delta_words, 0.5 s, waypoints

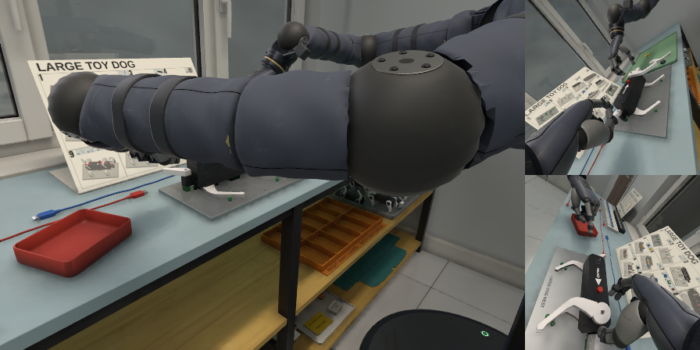R -25 179 776, 0 100 0, -95 0 -30, 56, tips 15 11 124, 24 82 125, 6 82 125, -10 40 66, -21 39 60. L -162 207 521, 2 93 37, -4 37 -93, 0, tips 33 -78 94, 29 -110 121, 6 -40 64, -10 -38 59, -22 -37 55. Base. Camera 1024, 1 37 93, 100 -2 0

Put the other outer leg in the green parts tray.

R down 30 near 1 open 1t500500500i500500500m500500500l501500500 L right 0t500500501i500500500m500500500r500500500l500499500
